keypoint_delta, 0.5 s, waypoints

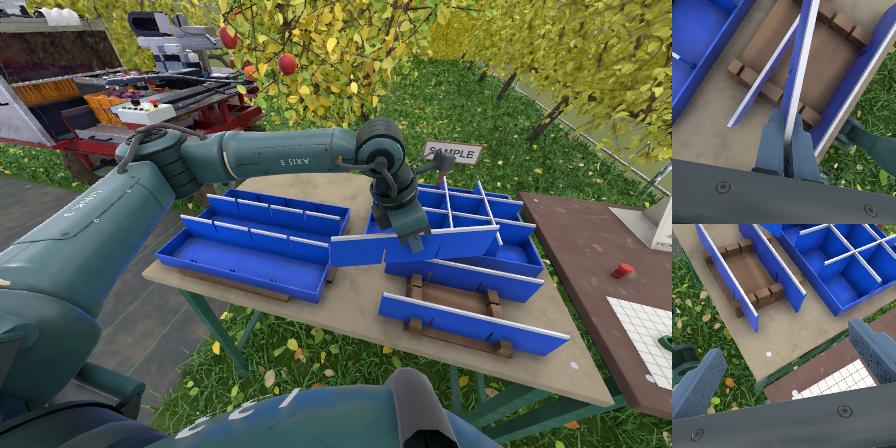R 485 238 101, -43 65 63, 59 -33 74, 110. L 148 312 307, 44 90 4, 9 0 -100, 4. Base. Camera 482, 0 65 76, 100 0 0

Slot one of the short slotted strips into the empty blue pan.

R500499500 L344495564485501562466501545 B500500500
